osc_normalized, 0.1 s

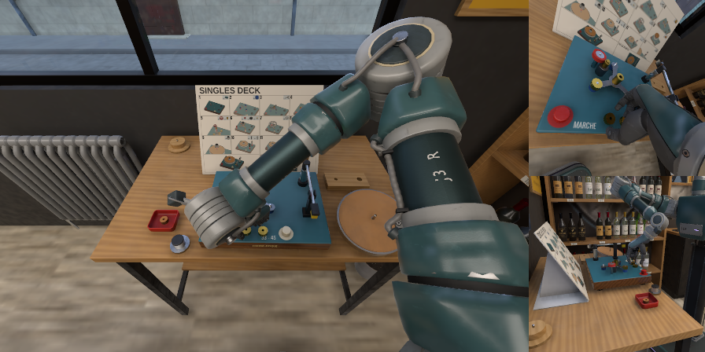R 413 -52 878, -1 0 -100, 78 -62 0, 23, tips 15 20 125, 15 74 125, 6 43 74, -10 40 66, -21 39 59. Base. Camera 131 -23 1345, 68 -18 -71, -26 -97 0

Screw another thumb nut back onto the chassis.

[0.002, 0.001, -0.022, 0.000, 0.000, 0.000, 0.66, 0.001, 0.007, 0.000, 0.000, -0.007, 0.000, 0.000, 0.000, 0.000, 0.000, 0.000, 0.000, 0.000, 0.000, 0.000, 0.000, 0.000, 0.000]
